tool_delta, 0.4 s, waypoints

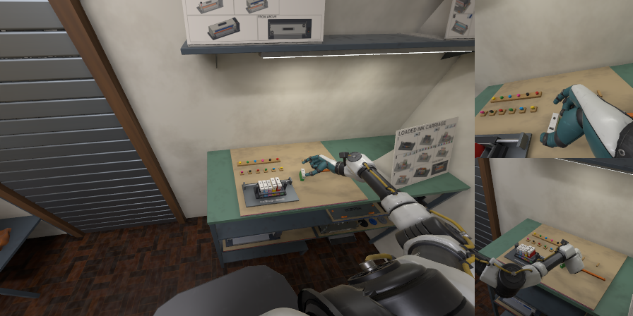R 343 581 535, -75 65 9, 12 0 99, 45, tips 15 6 125, 15 87 125, 6 43 74, -10 40 66, -21 39 59. Base. Camera 665, 0 69 72, 100 0 0

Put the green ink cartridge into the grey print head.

R501499502500453500499t500499500i500500500m500500500r500500500l500500500 B500500500
